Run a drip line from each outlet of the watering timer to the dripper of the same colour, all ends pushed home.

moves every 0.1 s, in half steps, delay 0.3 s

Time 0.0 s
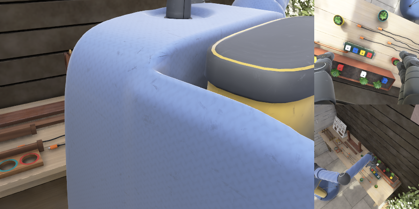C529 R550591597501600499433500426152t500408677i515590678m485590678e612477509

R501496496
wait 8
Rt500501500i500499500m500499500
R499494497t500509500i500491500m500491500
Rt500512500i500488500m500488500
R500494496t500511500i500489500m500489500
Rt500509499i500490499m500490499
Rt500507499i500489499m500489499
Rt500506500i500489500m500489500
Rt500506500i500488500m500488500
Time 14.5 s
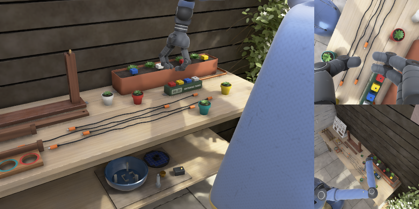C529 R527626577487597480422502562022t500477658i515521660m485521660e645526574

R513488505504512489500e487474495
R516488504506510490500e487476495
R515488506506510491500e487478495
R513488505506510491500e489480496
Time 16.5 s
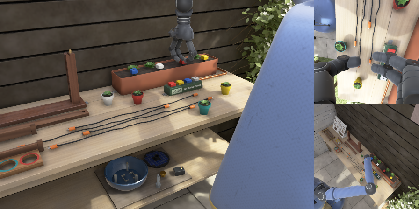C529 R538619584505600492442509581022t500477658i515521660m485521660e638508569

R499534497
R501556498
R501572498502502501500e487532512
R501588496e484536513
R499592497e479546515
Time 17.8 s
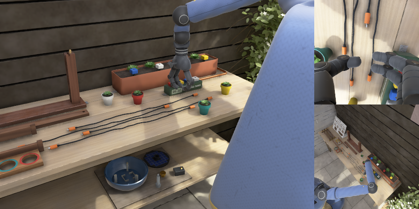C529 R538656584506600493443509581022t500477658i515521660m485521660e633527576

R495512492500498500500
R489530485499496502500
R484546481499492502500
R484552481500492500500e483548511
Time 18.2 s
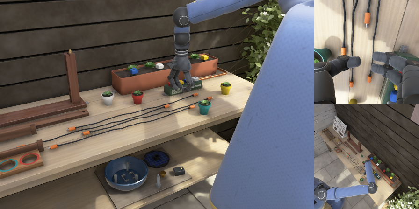C529 R538656583506600494443508581022t500477658i515521660m485521660e633527576

R489546485e486552509
R495536490e493534506
R498516495499500502500
hold
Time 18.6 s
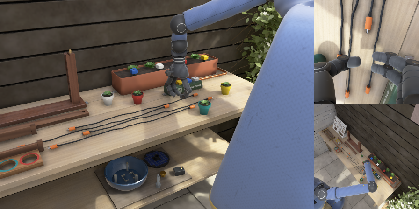C529 R534668580506600493438509578022t500477658i515521660m485521660e628536578

hold
hold
R501498498
R501500498
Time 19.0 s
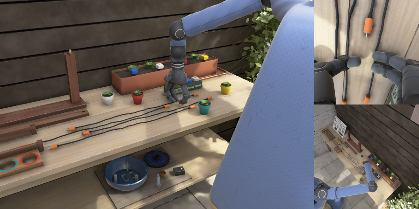C529 R534671579505600493438509578022t500477658i515521660m485521660e627538578

R501502496
R501504496
R501496498
Rm500501501
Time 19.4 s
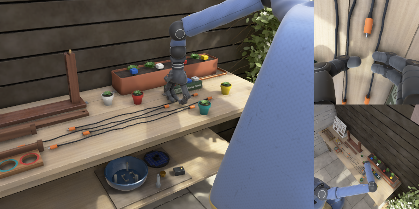C529 R534672579505600493438509578022t500477658i515521660m485521660e627538578

hold
hold
hold
hold
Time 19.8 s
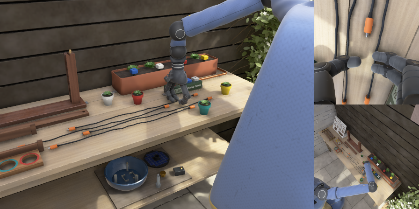C529 R534672579505600493438509578022t500477658i515521660m485521660e628538578

hold
R493498491
R481498482
R465498474
R452498464
R446498457
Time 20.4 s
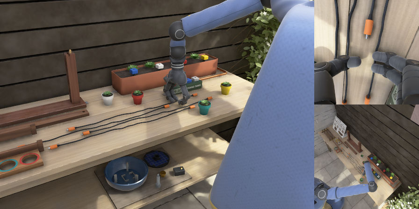C529 R533672578505600493438509578023t500477658i515521660m485522660e627538578

R445498455i500501501m500501501
R445498455
R444498457
R444498457
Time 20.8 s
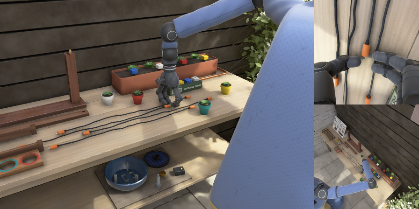C529 R522672571505600493438509578023t500477658i515521660m485522660e618539579

R448500458
R456498464i500501500
R466498472
R481498484
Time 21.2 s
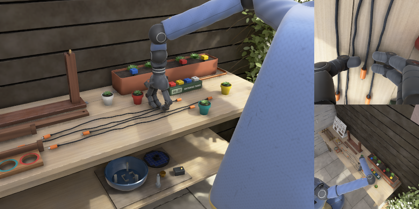C529 R510672562505600493439509578023t500477658i515522660m485522660e605540578

R492498493
hold
Rm500501501
hold
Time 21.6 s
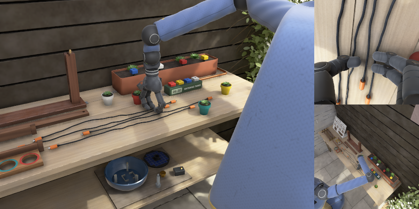C529 R503672557505600493438509578023t500477658i515522660m485522660e597541577

hold
R501486498
R503470499
R512446509502500501500
R522424520504502501500i500499500m500500499e542462502
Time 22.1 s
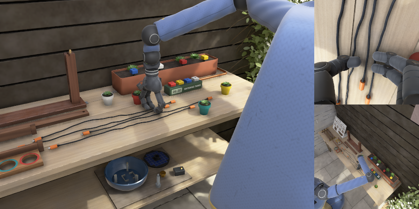C529 R503672557505600493438509578023t500476658i515522660m485522660e597541577

R542420536504504501500e561460502
R562428556506504502500e580470503
R575452572505504504500e599486504
R582480581505504504500e597502504
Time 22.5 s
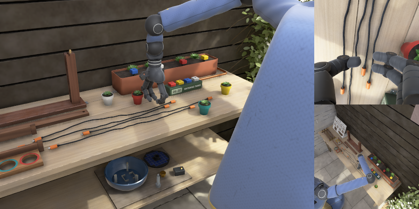C529 R507659561504600495439506579023t500476658i515522660m485522661e603536577

R576510575504502501500
R563532559504502500500
R539544537504502500500
R518538515
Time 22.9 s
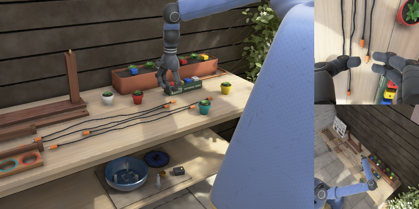C529 R524651577500600498441502581023t500476658i515521660m485522660e624531577

R507526503
R501508498502500501500
hold
hold
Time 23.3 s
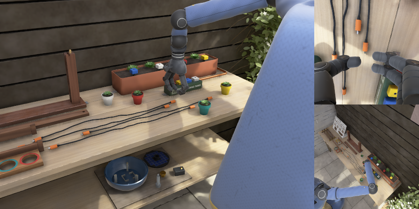C529 R532661585501600499442501581023t500476658i515521660m485522660e633538578

R499498497
R491508490e487504501
R482520480e478504502
R475534475
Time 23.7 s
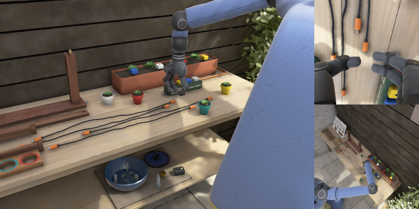C529 R532661585500600500442500582023t500476658i515521660m485522660e633538578

R475544475
R482542480500498500500
R491532490
R498516495
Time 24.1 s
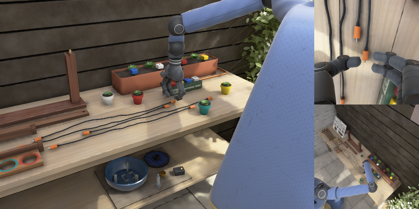C529 R527667581500600500442500581023t500476658i515521660m485522660e628539578

hold
Ri500501501m500500501
Rt500500501
Rt500504501i500496501m500496501
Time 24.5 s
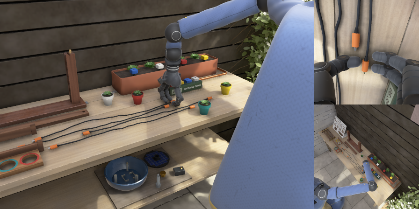C529 R525673579500600500441500581023t500477658i515521660m485522659e624542579

hold
Rt500504500i500495500m500495500
Rt500504500i500495500m500495500
Ri500495500m500495500
Rt500503500i500495500m500495500
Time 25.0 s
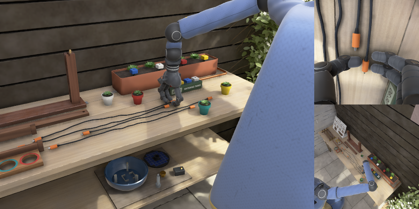C529 R525673579500600500441500581016t500480659i515518660m485519660e624542579

Rt500498500i500495500m500501500
Ri500495500m500501500
Ri500495500
Ri500495500
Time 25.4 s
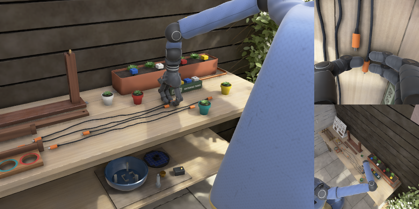C529 R525673579500600500441500581010t500482659i515514660m485515660e624542579

Ri500495500
Ri500495500
Ri500495500
Rt500505498i500497498m500498499
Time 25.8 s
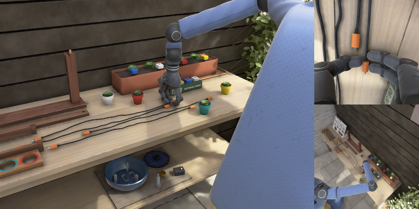C529 R525673579500600500441500581010t500480658i515510660m485515660e624543579

Rt500512494i500492495m500492496
Rt500519490i500487491m500486493
Rt500519489i500485491m500485492
R503492499m500485492
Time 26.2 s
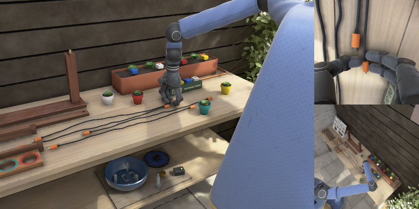C529 R525673579500600500441500581009t500480658i515507660m485516660e624543579

R503482499t500518490
R501468498t500517490m500486493e507484498
R500458496t500513493i500488493m500488495e505480498
R500454496e505482498
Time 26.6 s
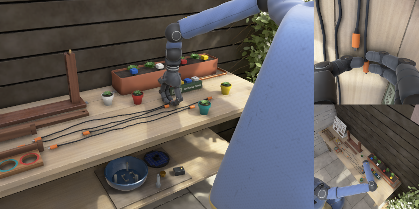C529 R525673579500600500441500581005t500484657i515507660m485515659e624542579

R501458498i500488493
R501472498
hold
hold
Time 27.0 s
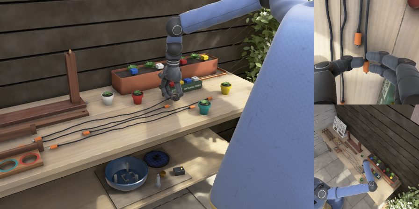C529 R525664579500600500441500581005t500484658i515508660m485515660e626537578

hold
R501476498500504500500
R501452498501508503500
R503420499503522510500e541480494
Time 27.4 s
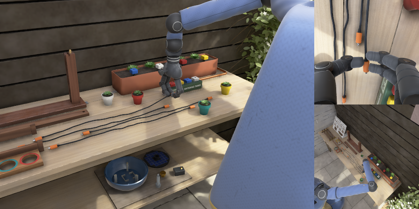C529 R525662579500600500441500581005t500484658i515508660m485515660e626537578

R502406501505532515500e557476492
R503432499504524512500
R501472498502510507500t500515492i500486492m500486493
R497490501502504505500m500487493
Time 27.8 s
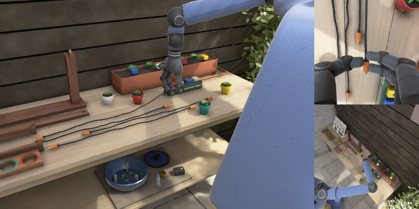C529 R526653580497600501449498586005t500484658i515508660m485515660e632534577

R498494499502504505500t500513493i500488493m500488494
R501490496500504504500
R503490497500502504500i500487493
R501490498502502505500
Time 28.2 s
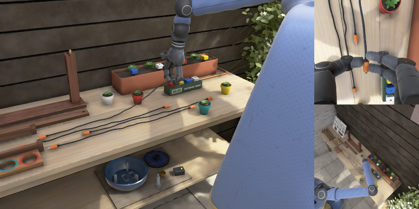C529 R525644580490599504459492591005t500484658i515507660m485515660e639532576

R501490498502504505500
R501490498500504504500
R501492498500504504500
R501490498502504505500
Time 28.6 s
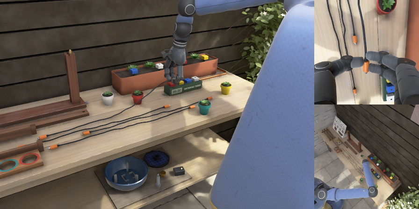C529 R526643580487599506462490592005t500484658i515507661m485515660e642533576

R501490498502502505500
R501490498500502504500
R501492498500504504500
R501492498502504505500
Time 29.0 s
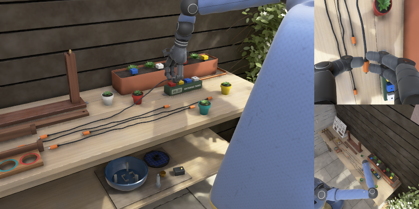C529 R526641580483598507465487593005t500483658i515507661m485515660e645534576

R501490498502504505500
R501490498502502505500
R501490498500502504500
R501490498500504504500
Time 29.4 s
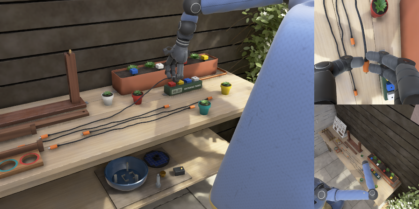C529 R526640581480598508468485594005t500483658i515507661m485515660e649534575

R501490498502504505500
R501490498502504505500
R501490498500504504500
R501492496500502504500
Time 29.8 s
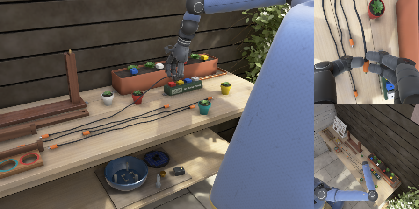C529 R526638581477597510471484594005t500483658i515507661m485515660e652535575

R500492496502502505500
R501490498502504505500e520522499
R500490500502504505500e515526500
R503492499500504504500e520526499
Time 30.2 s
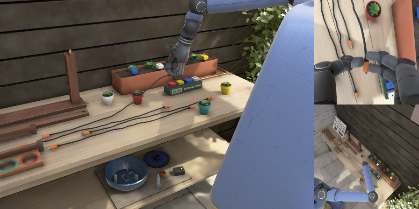C529 R526637581473596511474481595005t500483658i515507661m485515660e655536574

R499490497500502504500e517532500
R494492493502502505500e512548503
R493494491502502505500e507558503
R498492495500502504500e514564501
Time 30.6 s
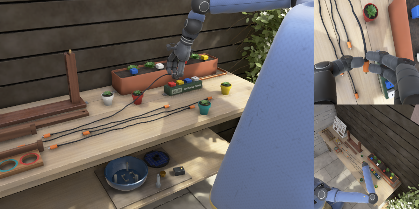C529 R526636581471595513477480595005t500483658i515507661m485515660e658540574

R504490501500504504500e520562499
R509490506502506505500
R507488505503504508500t500514492
R502486501503504510500
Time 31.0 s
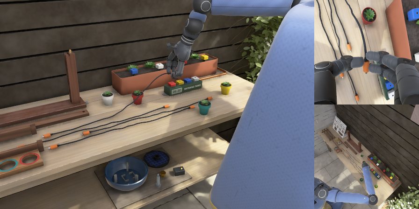C529 R524635581467593514479478595005t500483658i515507661m485515660e659551574

R501488503500506511500e521592491
R501490503500506511500e519614490
R504490506501508513500e529610486
R507484509502508516500e533598481
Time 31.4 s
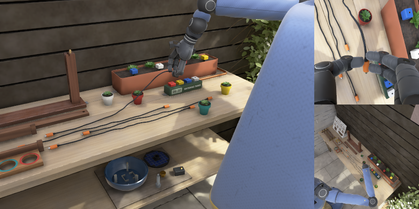C529 R526632582462591517485475596005t500484658i515507661m485515660e665558573

R509480510502508516500e536584480
R509482510502510516500e540570479
R507484509502510516500t500515492i500487492m500487493e534562479
R503484508503508514500e535542482
